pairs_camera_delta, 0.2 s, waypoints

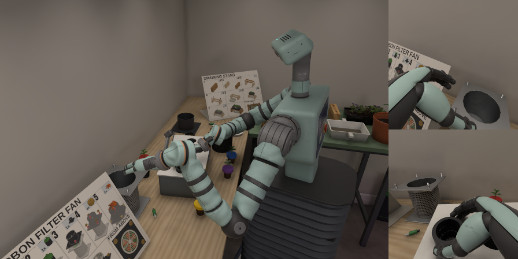R -49 156 1197, -32 89 -32, -91 -20 35, 54, tips 13 6 104, 18 73 105, 4 72 105. L -191 129 971, -37 26 89, 87 -24 43, 72, tips 12 3 104, 20 -81 105, 6 -81 105. Base. Camera 829, -1 -88 -47

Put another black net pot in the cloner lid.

R: position x=+0 y=+0 z=+0 rotation rx=+0.0 ry=+0.0 rz=-0.1 grip=+14 thumb thumb_x=+0 thumb_y=-6 thumb_z=+0 index index_x=+0 index_y=+6 index_z=+0 middle middle_x=-1 middle_y=+8 middle_z=+0 | L: position x=+0 y=+0 z=+0 thumb thumb_x=+0 thumb_y=+0 thumb_z=+0 index index_x=+0 index_y=+0 index_z=+0 middle middle_x=+0 middle_y=+0 middle_z=+0 | base forward=+0 left=+0 turn_left=+0.0
